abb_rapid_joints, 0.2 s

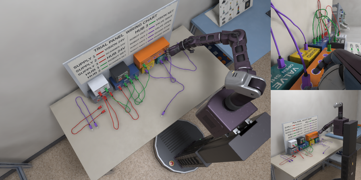R joints 89 48 -123 85 -20 15 39, 585 -162 166, 70 7 -71, -17 98 -8, 18, tips 14 17 104, 13 60 105, 6 37 57, -8 34 50, -18 34 45. Torso joints 802. Base. Camera 80 473 1322, 32 -22 -92, -58 -81 -1
MoveAbsJ [89.1,47.7,-123.0,85.4,-19.8,15.0,39.3], vmax, fine, tool0;
g_MoveTo 18.5;
Set_thumb [14.0,17.3,104.2];
Set_index [12.8,60.1,105.1];
Set_middle [5.6,36.6,57.2];
Set_ring [-8.3,34.5,50.1];
Set_little [-18.3,33.8,44.6];
Set_torso [802.0];
Set_base [0.0,0.0,0.0];

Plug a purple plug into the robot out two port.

MoveAbsJ [93.8,50.6,-126.4,92.4,-21.2,14.8,40.4], vmax, fine, tool0;
g_MoveTo 17.4;
Set_thumb [12.6,19.0,104.9];
Set_index [12.6,60.4,104.9];
Set_middle [5.6,36.8,61.4];
Set_ring [-8.4,34.3,51.8];
Set_little [-18.3,33.4,47.6];
Set_base [-0.2,0.0,0.0];
